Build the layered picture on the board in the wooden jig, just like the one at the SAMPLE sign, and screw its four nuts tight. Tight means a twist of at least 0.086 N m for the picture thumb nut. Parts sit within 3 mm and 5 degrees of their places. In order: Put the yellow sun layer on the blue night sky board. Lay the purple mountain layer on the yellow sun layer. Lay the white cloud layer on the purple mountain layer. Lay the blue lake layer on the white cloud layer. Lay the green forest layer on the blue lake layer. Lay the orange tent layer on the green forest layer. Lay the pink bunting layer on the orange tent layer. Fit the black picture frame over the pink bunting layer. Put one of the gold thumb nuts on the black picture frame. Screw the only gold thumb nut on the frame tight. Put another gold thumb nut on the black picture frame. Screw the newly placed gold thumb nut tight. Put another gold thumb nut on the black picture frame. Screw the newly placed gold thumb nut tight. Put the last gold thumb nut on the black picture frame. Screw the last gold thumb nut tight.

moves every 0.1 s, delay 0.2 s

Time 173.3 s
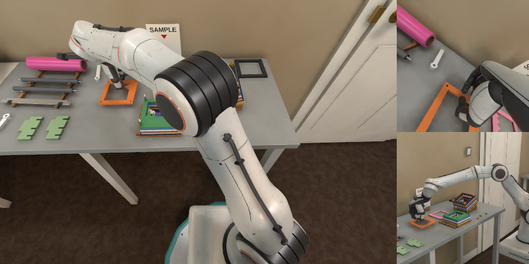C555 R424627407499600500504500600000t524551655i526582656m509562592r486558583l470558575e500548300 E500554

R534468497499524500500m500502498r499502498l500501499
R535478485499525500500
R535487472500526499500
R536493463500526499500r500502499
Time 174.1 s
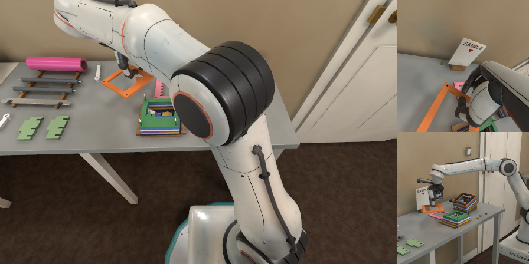C555 R452611389497600503570501571001t524551654i526582656m509564589r486561580l469559573e509539289 E500554

R535497459498525499500
R536497458498526498500
R536497459498526498500
R535497459498525498500
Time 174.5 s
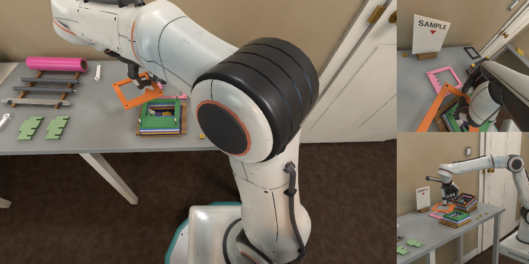C555 R466610373496600504590502543001t524551654i526582656m509564589r486561580l469559573e517534281 E500554

R534498461498524498500
R526504470498519499500
R515512483498511499500
R507513493498505498500
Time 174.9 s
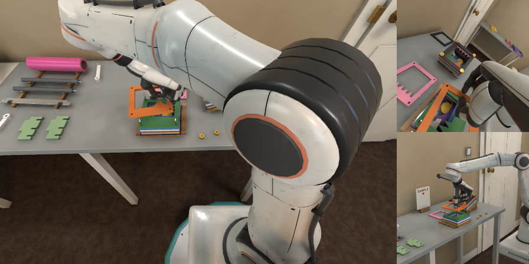C555 R480609356498600505600502508001t524551654i526582656m509564589r486561580l469559573e524531275 E500554

hold
R502501499
hold
hold
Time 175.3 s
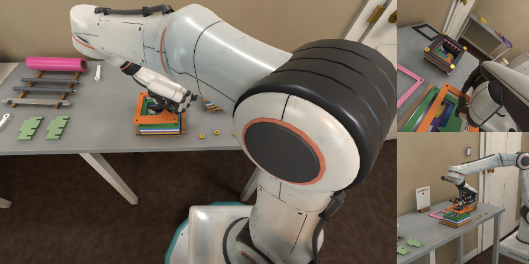C555 R482613353499600504600501502001t524551654i526582656m509564589r486561580l469559573e523531275 E500554

R500501504
R500502508
R500503510500501501500
R500502510
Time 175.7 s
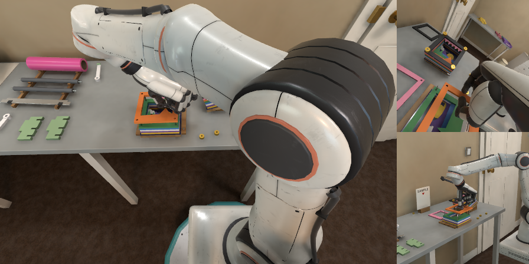C555 R482614355500600503600500501001t524551654i526582656m509564589r486561580l469559573e522532277 E500554

R501503507
R501504503
R501502501
hold
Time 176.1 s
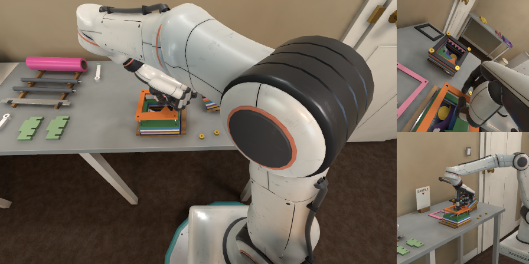C555 R482615358499600503600501501001t524551654i526582656m509564589r486561580l469559573e521533279 E500554

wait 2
R500500499
R500502499
R500504500
R501504500
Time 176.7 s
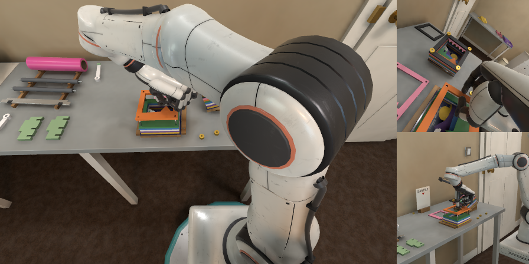C555 R482616358499600503600501501001t524551654i526582656m509564589r486561580l469559573e521533279 E500554

R501505499
R501506499
hold
hold
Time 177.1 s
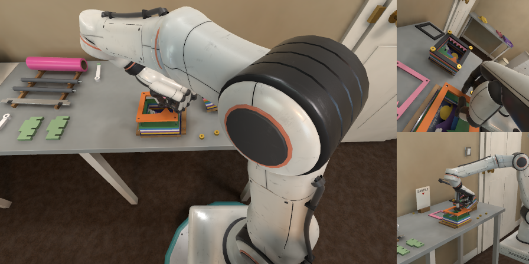C555 R482618358499600503600501501001t524551654i526582656m509564589r486561580l469559573e520533279 E500554

hold
R501505500
R501511500501499500500
R501512500
